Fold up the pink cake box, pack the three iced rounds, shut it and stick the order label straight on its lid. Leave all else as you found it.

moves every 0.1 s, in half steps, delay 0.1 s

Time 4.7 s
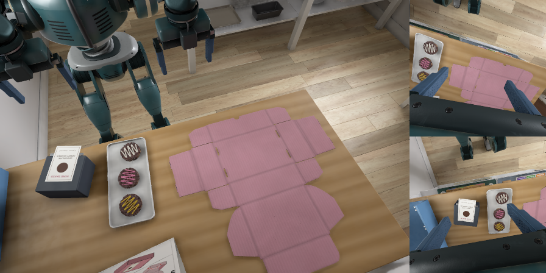C561 R403610346500600500593500536110e329568350 L486608366500600500593500537110e510567436

hold
B500501500
B501503500
B502506499
B502510499
B503513499
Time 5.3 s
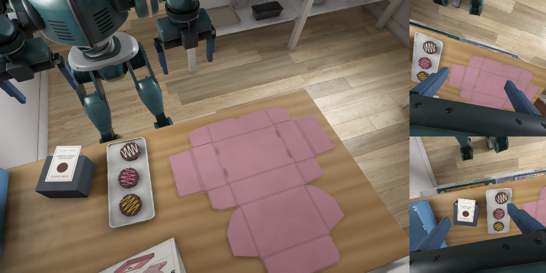C561 R404610346500600500593500536110e330568350 L487608366500600500593500536110e512567436

B504516499
B505519498
B505521497
B506524497
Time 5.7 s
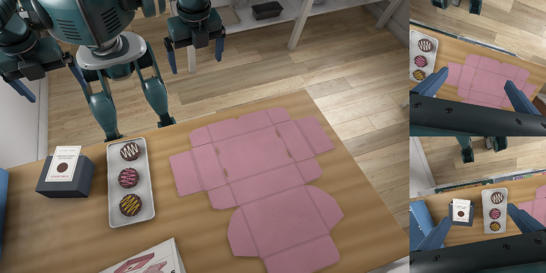C561 R410610347500600500593500535110e336568351 L493608366500600500593500536110e518567437

B506527498
B507529498
B508531497
B508533496
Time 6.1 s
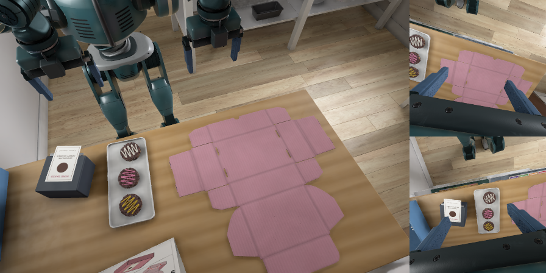C561 R421610348500600500594500535110e347568353 L504608367500600500594500535110e529567437

B508535496
B509537497
B510538497
B510539496
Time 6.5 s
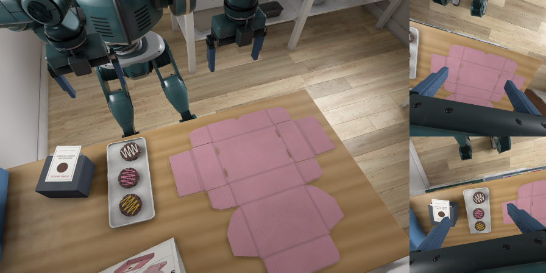C561 R434610350500600500594500534110e361568356 L518608368500600500594500534110e544567438

B510540496
B509540496
B510540496
B510540496
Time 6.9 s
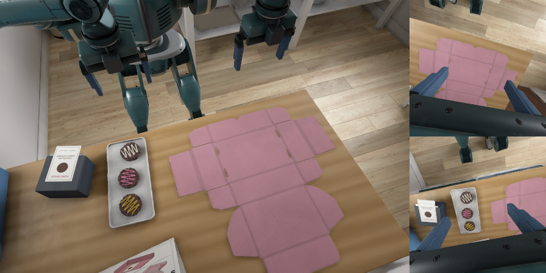C561 R451610352500600500594500533110e377568358 L534608369500600500594500533110e561567438

B510541496
B510540496
B510539496
B509538496
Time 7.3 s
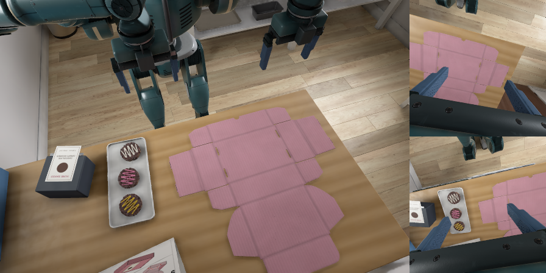C561 R467610353500600500595500532110e393568361 L551608369500600500595500532110e579567438

B509537496
B509536497
B508534497
B508532497
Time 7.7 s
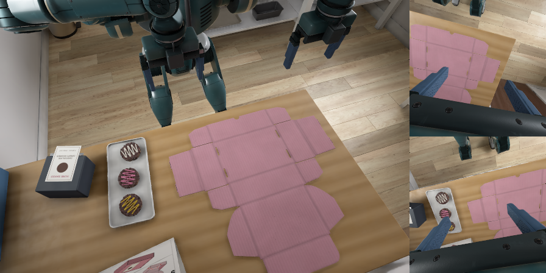C561 R482610354500600500595500531110e409567363 L566608370500600500595500531110e595567438

B507530497
B507527497
B506525497
B505522498
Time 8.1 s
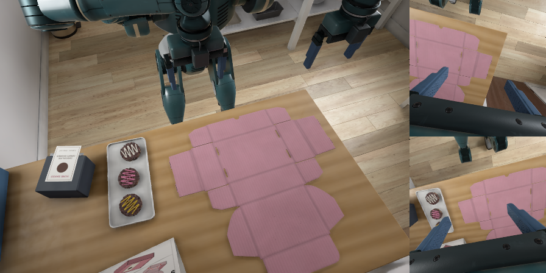C561 R494610355500600500595500530110e421568365 L579608370500600500595500530110e608567438

B505519498
B504517498
B503514499
B502511499
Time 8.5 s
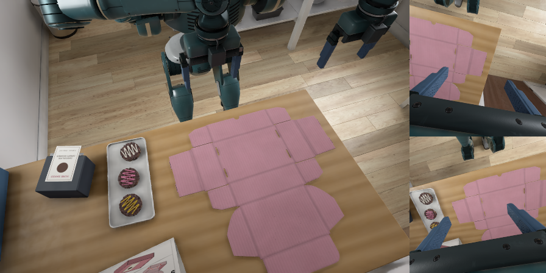C561 R503610356500600500596500529110e429567365 L587608370500600500596500530110e616567438

B502507499
B501504500
hold
hold
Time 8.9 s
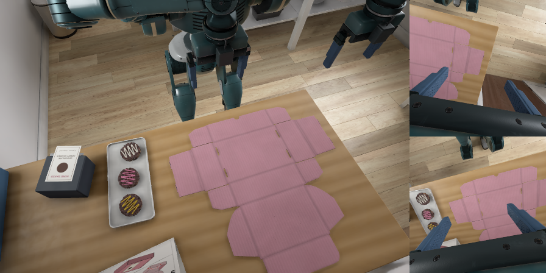C561 R506610356500600500596500529110e433567366 L590608370500600500596500529110e620567438

hold
hold
hold
hold
L496502499499498503500
